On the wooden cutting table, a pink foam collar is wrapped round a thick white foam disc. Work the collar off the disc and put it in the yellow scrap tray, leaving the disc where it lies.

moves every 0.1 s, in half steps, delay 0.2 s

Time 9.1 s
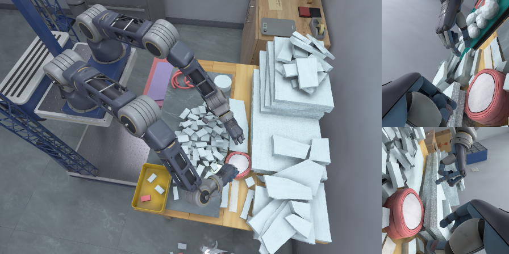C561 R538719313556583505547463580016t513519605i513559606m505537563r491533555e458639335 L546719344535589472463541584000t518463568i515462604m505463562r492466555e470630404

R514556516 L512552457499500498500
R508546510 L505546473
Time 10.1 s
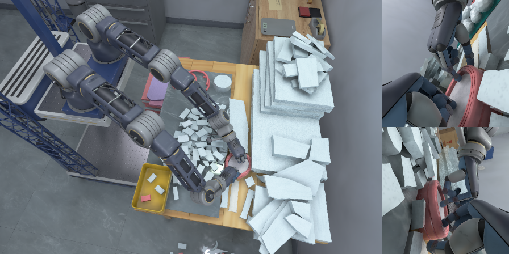C561 R542737316556583506547463580016t513519605i513559606m505537563r491533555e457660336 L549735333536589471464541584000t518463568i515461604m505463562r492466555e470655403

Li499498501
hold
R496496501
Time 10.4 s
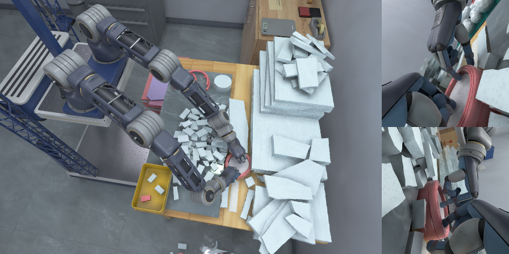C561 R542737316556583505547463580016t513519605i513559605m505537563r491533555e457660336 L549736333536589471464541584000t518463568i514460605m505463562r492466555e470655403

R496494501
hold
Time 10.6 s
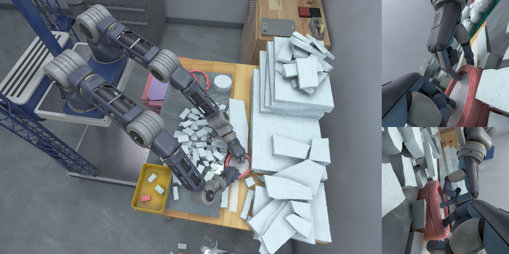C561 R542737316556583505547463580016t513519605i513559605m505537563r491533555e457660336 L549736333536589472464541584000t518463568i514459605m505463562r492466555e470655403

R499496503 Li500501500
hold
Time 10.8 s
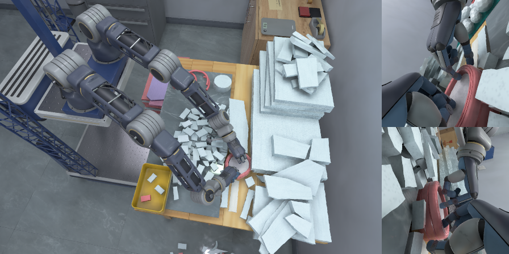C561 R542737316556583505547463580016t513519605i513559605m505537563r491533555e457659336 L549736333536589472464541584000t518463568i514459605m505463562r492466555e470655403

hold
R498500501t500507499i500497500 L497502503
R498504501 L496504501
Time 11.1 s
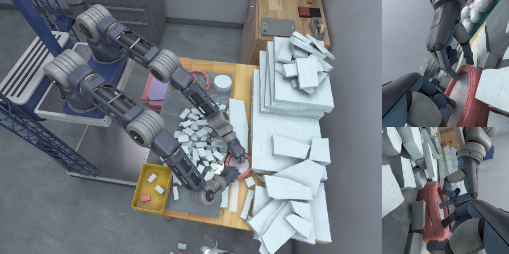C561 R542737317556583505547463580016t513519605i513559605m505537563r491533555e457659336 L549736333536589472464541584000t518463568i514459605m505463562r492466555e470655403

R498506501i500497501 L499506503
R498506501t500504500i500496500
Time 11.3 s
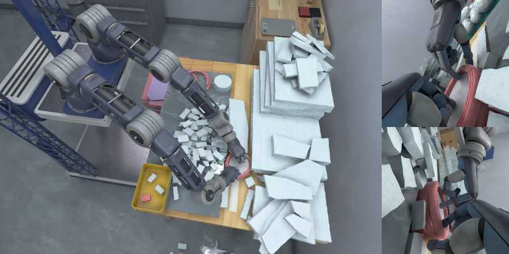C561 R542737316556583505547463580011t513524604i513557605m505537563r491533555e457660336 L549736333536589471464541584000t518463568i514459605m505463562r492466555e470656403

R497506503i500495500 L497504503
R497506503t500503500i501493499
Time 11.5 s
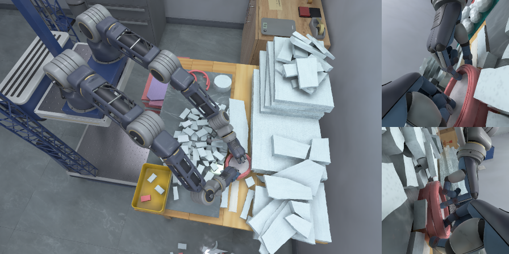C561 R542738316556583506547463580009t513526604i512557606m505537563r491533555e457661336 L549736333536589471464541584000t518463568i514459605m505463562r492466555e470657403

R498506505t500504500i501493500
R498506505t500504500i501493499
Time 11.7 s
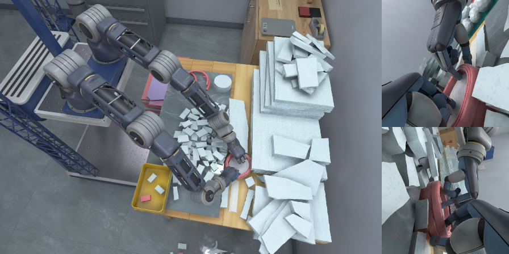C561 R542738317556582506547462580006t513527604i512556606m505537563r491533555e457661336 L549737333536589472464541584000t518463568i514459605m505463562r492466555e470657403

Rt500504500i501492499
R500504506499500503500t500505500i501491499
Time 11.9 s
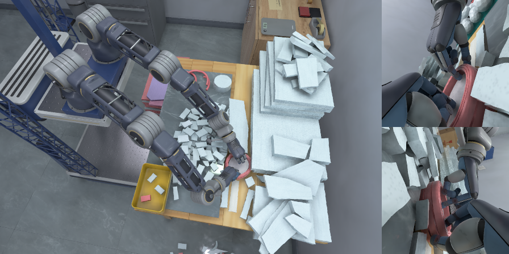C561 R542738317557582506547462580004t513529605i512555606m505537563r491533555e457661336 L549737333536589472464541584000t518463568i514460605m505463562r492466555e470657403

Rt500505500i501491499
R498504507t500506500i501490499
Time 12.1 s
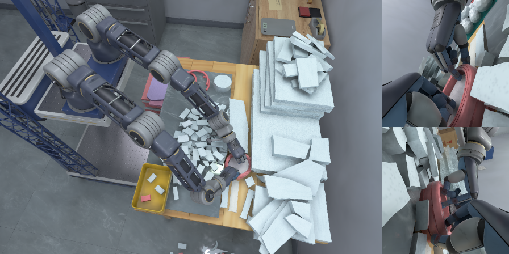C561 R542738317556582506547462580003t513530605i512554607m505537563r491533555e457661336 L549737333536589472464541584000t518463568i514460605m505463562r492466555e470657403

R498504505t500508499i501489498
R498500505t500509499i502488498
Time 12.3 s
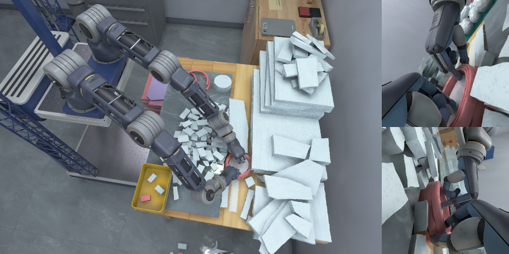C561 R542738317556583505547463580001t512531606i513552607m505537563r491533555e457661336 L549737333536589472464541584000t518463568i514460605m505463562r492466555e470657403

R498494505t501504499i502488497
R498486505i502488497
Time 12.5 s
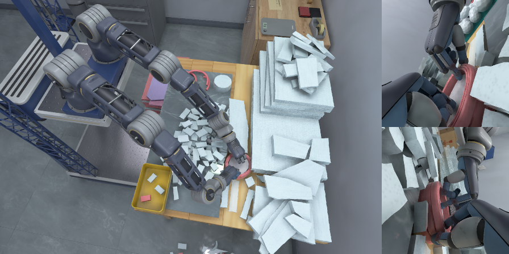C561 R542738317556583505547463580000t512532606i513550607m505537563r491533555e458660336 L549737333536589472464541584000t518463568i514460605m505463562r492466555e470657403

R497474503t501514496i502488496m500500499
R498464501t501521494i502485494m500500497r500500498
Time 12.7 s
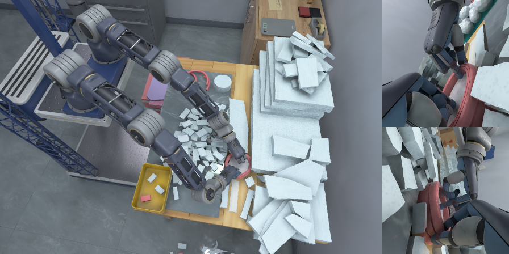C561 R542737318556583505547463580000t512529607i514545606m505537563r491533555e458658337 L549737333536589472464541584000t518463568i514460605m505463562r492466555e470657403

R498460501t501518495i502488495 L496498501
R497460503t501515496i502489496m500500497r500500497
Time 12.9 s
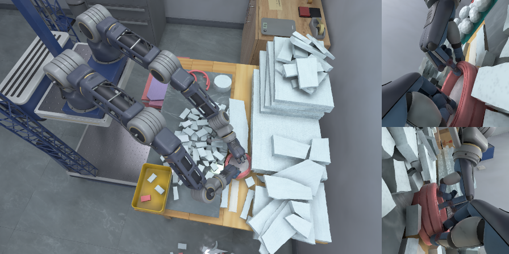C561 R542733318556583505547463580000t512532606i514545606m505537562r492533555e459654337 L549737333536589472464541584000t518463568i514460605m505463562r492466555e470657403

R494460506m500500497 L492500501
R488462509r500500498 L489500500
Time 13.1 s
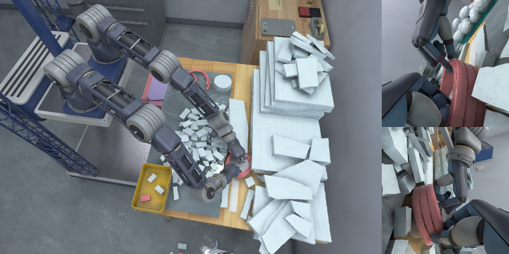C561 R542730318556583505547463580000t512533606i513546606m505537560r492534553e459650337 L549737333536589472464541584000t518463568i514460605m505463562r492466555e470656403

R484464510m500500497r500500498 L485500499
R483466511r500500498 L483502500
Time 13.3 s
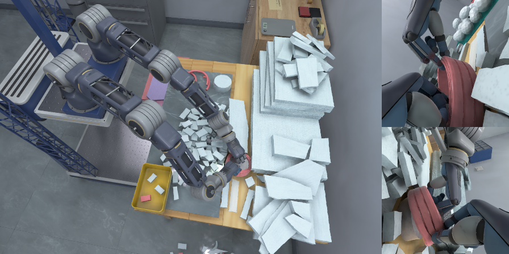C561 R541726319556583505547463580000t512533606i513547606m505537558r492534552e460644338 L548736333536589472464541584000t518463568i514460605m505463562r492466555e469655403

R483470512i502486496m500500498r500501498 L483502500
R486474514t502515495i503485495m500501498r500501498 L485502501
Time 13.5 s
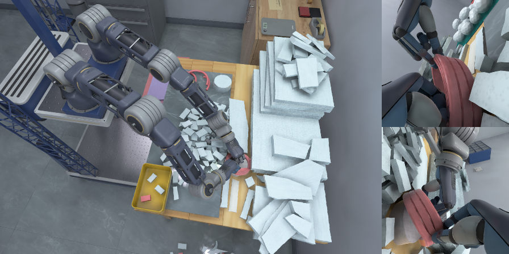C561 R540722320556583505547463580000t512534606i513547606m505537556r492534551e460639338 L547736333536589471464541584000t518463568i514460605m505463562r492466555e469654402

R490478514t502517495i503483494 L490502502
R494480513t502519494i502483493m500501498r500501498 L494498502
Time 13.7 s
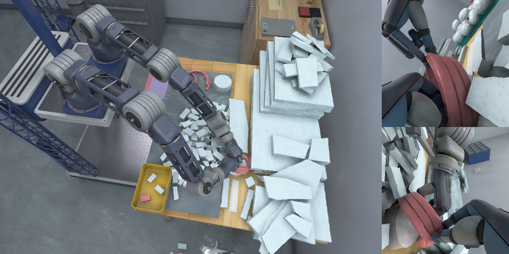C561 R538720321556583505547463580000t512533606i514546606m505537555r491534549e460635339 L546736333536589471464541584000t518463568i514459605m505463562r492466555e469652401

R498486511t502521493i501482493 L498486501
R502488510t503523492i501482492 L501472502t499500500
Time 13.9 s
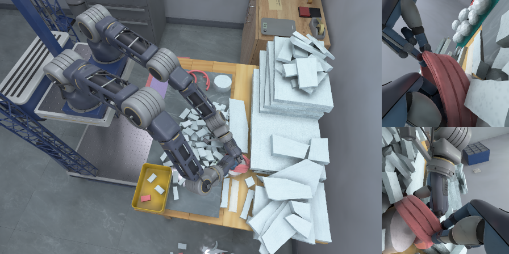C561 R538718322556583505547463580000t511532606i516544606m505538554r491535548e460632340 L545736333536589472464541584000t518463568i514460605m505463562r492466555e469652401

R500490506r500501499 L504456501
R499486503 L506446500
